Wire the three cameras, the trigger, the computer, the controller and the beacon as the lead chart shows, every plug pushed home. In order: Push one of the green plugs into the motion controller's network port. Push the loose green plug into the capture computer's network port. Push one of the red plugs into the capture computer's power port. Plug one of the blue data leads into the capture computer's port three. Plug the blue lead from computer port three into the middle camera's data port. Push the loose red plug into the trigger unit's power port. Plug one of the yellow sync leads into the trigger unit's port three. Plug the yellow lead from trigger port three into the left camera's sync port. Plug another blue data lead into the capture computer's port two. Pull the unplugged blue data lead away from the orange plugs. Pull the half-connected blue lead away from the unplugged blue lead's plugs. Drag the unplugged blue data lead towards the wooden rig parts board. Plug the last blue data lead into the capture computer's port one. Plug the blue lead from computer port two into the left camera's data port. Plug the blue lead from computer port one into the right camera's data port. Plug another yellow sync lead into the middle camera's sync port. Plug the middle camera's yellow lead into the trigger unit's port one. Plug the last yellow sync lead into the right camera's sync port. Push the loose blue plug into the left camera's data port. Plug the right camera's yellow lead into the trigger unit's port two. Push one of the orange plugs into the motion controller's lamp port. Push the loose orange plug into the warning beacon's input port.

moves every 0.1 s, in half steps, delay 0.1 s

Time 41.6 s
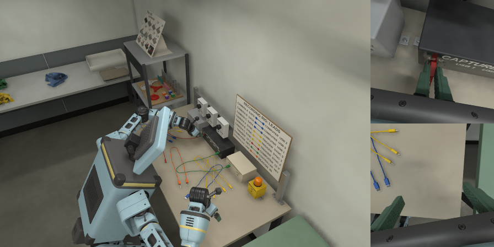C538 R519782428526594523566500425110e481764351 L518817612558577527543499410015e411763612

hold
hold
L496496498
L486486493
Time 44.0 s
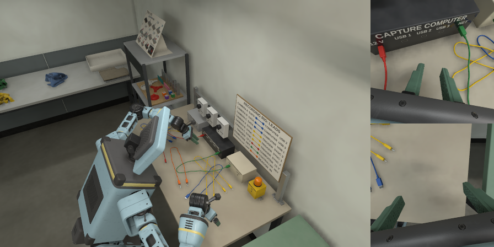C538 R518794429526594523566500425110e477766349 L509807580563577490485500401031e403759614

L499500438500540500500e510502497
L498500439499540498500
L498500442500538500500
L496500440500538500500
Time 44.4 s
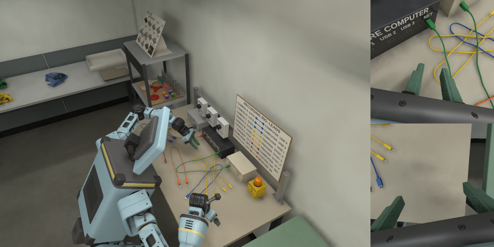C538 R518794429526594523566500425110e477766349 L508807567558577473457500410031e407760613

L498498439500538500500
L496502440498538501500
L498500442497538500500
L495500441499538498500e529506488
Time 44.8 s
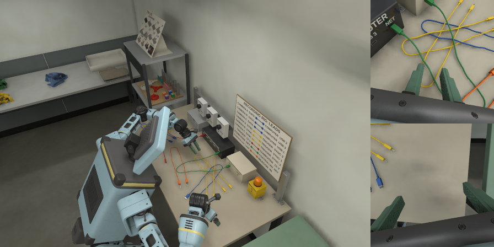C538 R518794429526594523566500425110e477766349 L508807556549577459436500423031e411761612

L496500440500538500500
L498500439500540500500
L496502440500540500500
L496500440500538500500
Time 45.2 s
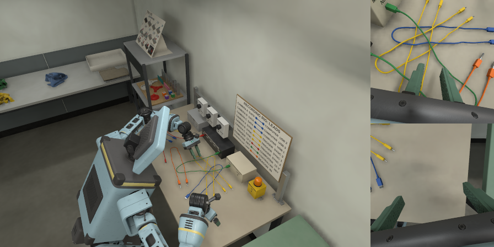C538 R518794429526594522566500425110e477765349 L507807542533577445415500448031e420765608

L496500440500538500500
L496500440500538500500
L496500440500538500500e545506470
L496500440498538501500e547504466
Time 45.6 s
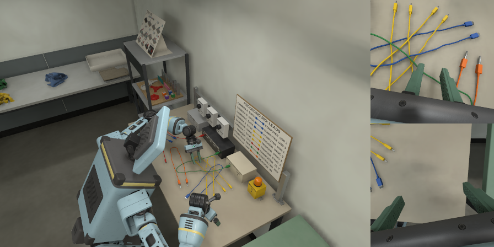C538 R518794429526594522566500425110e477765349 L506807529517577438403500474031e430767601

L496500440498538501500
L498500442500538500500
L496500443500538500500
L496500443499538498500
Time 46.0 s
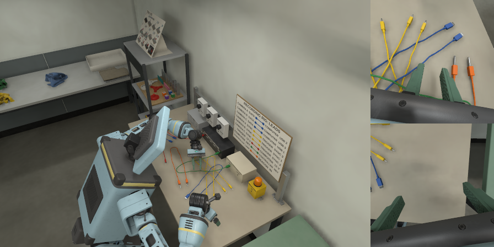C538 R518794429526594523566500425110e477766349 L505807516498577436400499502031e441769592

L496500443499538498500
L496500443500538500500e547500441
L496500443500538500500e546496437
L496500443500538500500
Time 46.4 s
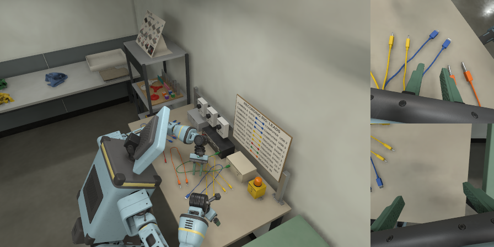C538 R518794429526594522566500425110e477766349 L504807504480576439405500531031e450770580

L496500443500538500500
L497502444500538500500
L496504443500536500500
L497518434500532500500
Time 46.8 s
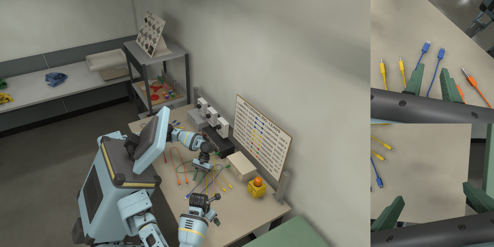C538 R518794429526594522566500425110e477766349 L503807492464576447417500556031e459770563

L497530429500526500500e527508414
L497528444500516500500
L498518467502508499500
L500510487
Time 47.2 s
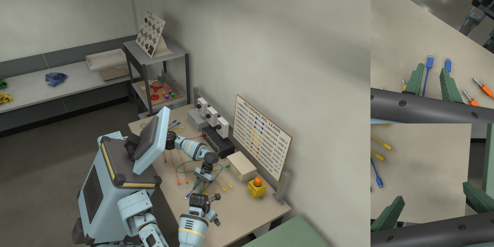C538 R518794429526594523566500425110e477766349 L503813481456576452426499567031e462772550

hold
hold
hold
L495516494
L488534486499502498500
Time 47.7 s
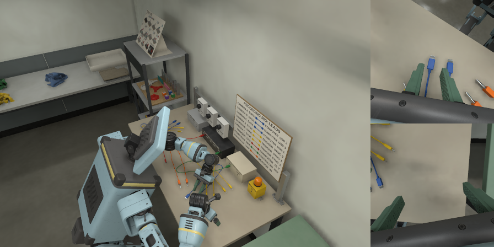C538 R518794429526594523566500425110e477766349 L502813480457577453426500567031e462773549

L484542485
L486538486500502500500
L490532488
L492524491
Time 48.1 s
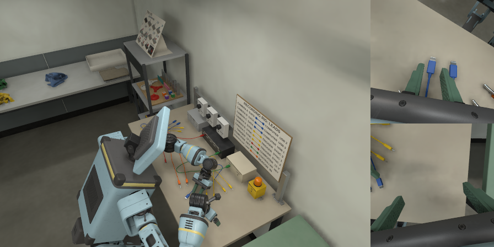C538 R518794429526594523566500425110e477766349 L499822477456576453427500568031e462778549

L495520494
L496518495e500504500
L496512495
hold
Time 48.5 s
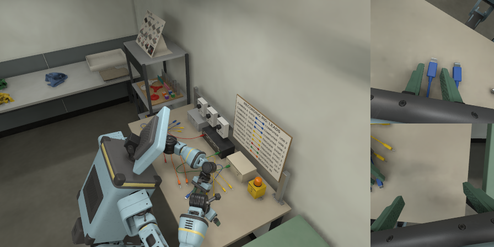C538 R518794429526594523566500425110e477766349 L498826476456576453427500568031e462779549

hold
L499504498500502500469
hold
R500500500 L499504498
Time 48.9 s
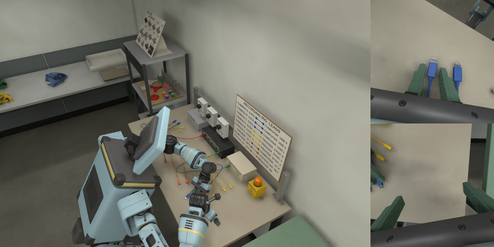C538 R518794429526594523566500425110e477766349 L498826476456576453427500569018e462779549

hold
hold
hold
L502484506500494500500
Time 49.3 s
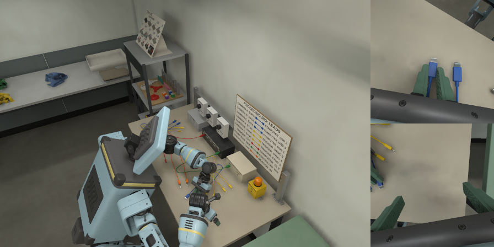C538 R518794429526594523566500425110e477766349 L498826476456576453427500569015e462779549

L506460516500490500500
L510430531499484498500
L511414541500478500500e488452554
L513416546498470501500e482450565
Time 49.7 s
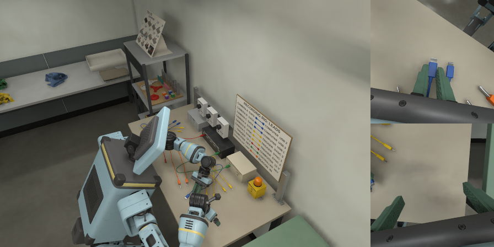C538 R518794429526594523566500425110e477766349 L500813481462577448420500560015e460773557

L516432550498464501500
L514462548500462500500
L515484545500462500500
L515496542500462500500
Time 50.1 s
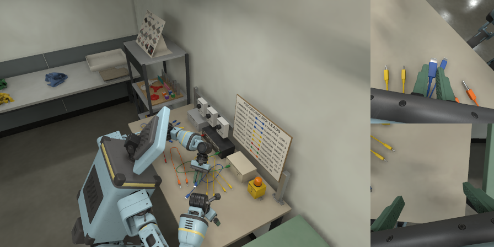C538 R518794429526594523566500425110e477766349 L503803491477577440407501536015e455768572

L515500542500462500500
L515500542500462500500e467490551
L515500545500462500500e466486550
L515500545500462500500e465488545
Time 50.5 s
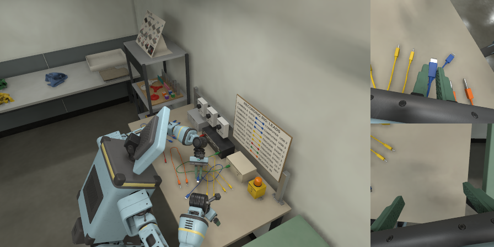C538 R518794429526594523566500425110e477766349 L506803500495576436400501508015e448766583

L513500544500460500500e465488543
L513500544500460500500e466486540
L513502546500462500500e466484537
L514500548500462500500e469486532
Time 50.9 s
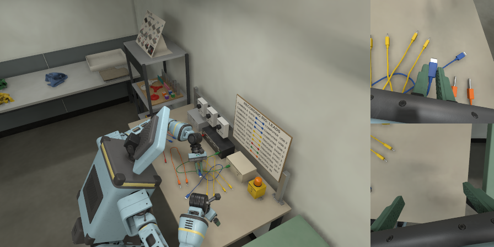C538 R518794429526594523566500425110e477766349 L509803510514576437402501479015e441763592

L513500546500462500500e469484529
L513500546500462500500e469482526
L514498548500462500500e470476523
L513500549501462502500
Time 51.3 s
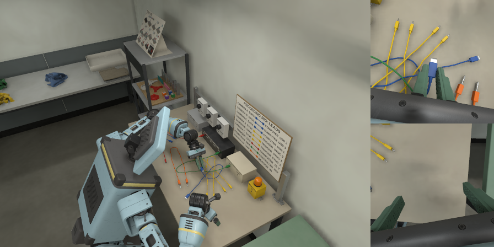C538 R518794429526594523566500425110e477766349 L512803520531576443412500452015e434759598

L512500548501462502500
L513500546502462499500
L513500546502460499500
L513500546500460500500
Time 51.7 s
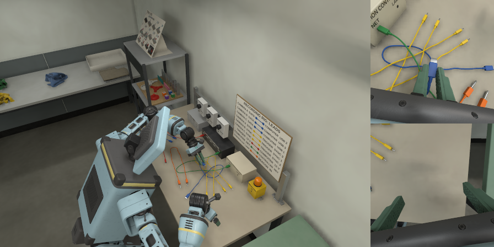C538 R518794429526594523566500425110e477766349 L515803530546576455430501429015e429754601

L514500548500462500500e487474503
L516500547500462500500e486470502
L515498545500460500500
L513502546501460502500
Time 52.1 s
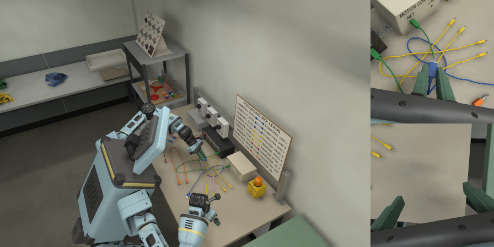C538 R518794429526594523566500425110e477767349 L519804540557576470453500412015e426749601

L513496546500462500500
L512502548500462500500
L512500548500460500500
L512500548501460502500
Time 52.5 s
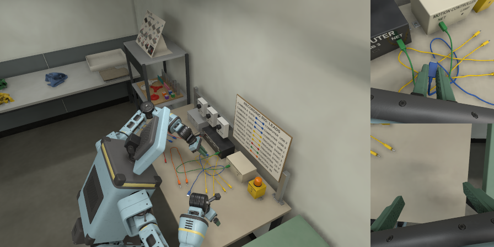C538 R518794429526594523566500425110e477766349 L521803550563576487480500402015e425747601

L510500546501462502500
L509500548502462499500e505488493
L509500548502460499500
L510500546500460500500
